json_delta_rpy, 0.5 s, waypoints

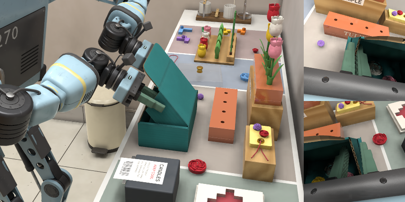R 534 -9 990, 88 14 -46, 15 -99 0, 22. L 499 180 995, 87 15 -47, 17 -98 1, 2. Base. Camera 845 -874 1547, -31 80 -51, 93 36 0

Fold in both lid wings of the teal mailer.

{"right": {"position": {"x": -27.6, "y": -3.9, "z": 15.9}, "rotation": {"roll": 0.2, "pitch": 0.1, "yaw": -0.2}}, "left": {"position": {"x": -0.3, "y": 0.3, "z": -0.3}, "rotation": {"roll": -0.1, "pitch": 0.1, "yaw": 0.0}, "grip": 0.00}, "base": {"forward": -0.1, "left": -0.1, "turn_left": 0.0}}
